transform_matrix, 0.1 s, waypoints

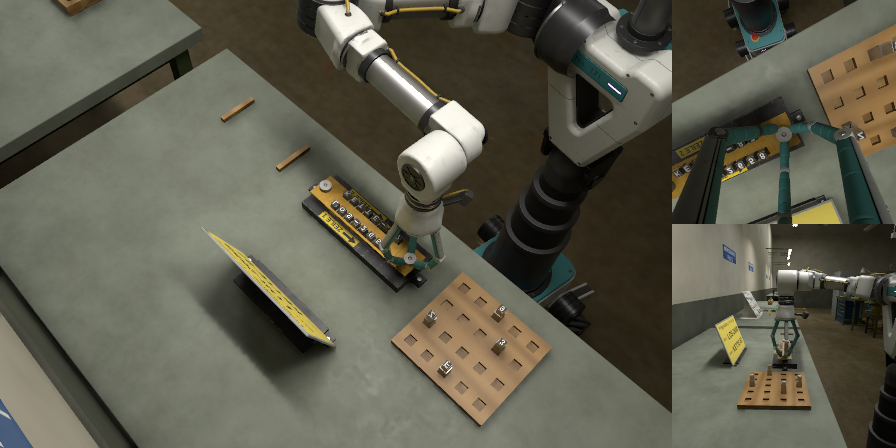R 451 3 54, 0 0 -100, 73 69 0, 20, tips 0 -17 198, 14 8 199, -14 9 199. Base. Camera 878 383 1090, -29 -43 -85, -83 56 0
matrix: -0.685 0.728 0.002 0.451 0.728 0.685 0.004 0.003 0.002 0.004 -1.000 0.054; gripper: 0.020; thumb: 0.000 -0.017 0.198; index: 0.014 0.008 0.199; middle: -0.014 0.009 0.199
base: 0.000 0.000 0.000

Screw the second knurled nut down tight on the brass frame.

matrix: -0.132 0.991 0.003 0.450 0.991 0.132 0.003 0.002 0.003 0.003 -1.000 0.053; gripper: 0.006; thumb: 0.000 -0.008 0.196; index: -0.001 0.004 0.194; middle: -0.002 -0.001 0.194
